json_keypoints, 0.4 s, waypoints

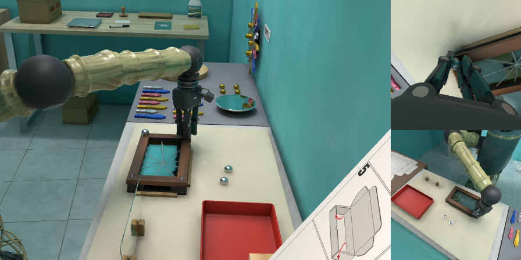R 835 116 83, 1 -1 -100, -58 -81 0, 20. Base. Camera 866 -1093 694, 0 89 -45, 100 2 3
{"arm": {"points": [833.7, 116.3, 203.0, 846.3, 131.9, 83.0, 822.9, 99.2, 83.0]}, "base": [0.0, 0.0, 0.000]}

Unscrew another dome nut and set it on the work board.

{"arm": {"points": [834.0, 116.7, 201.6, 832.0, 134.1, 81.6, 838.2, 99.2, 81.7]}}
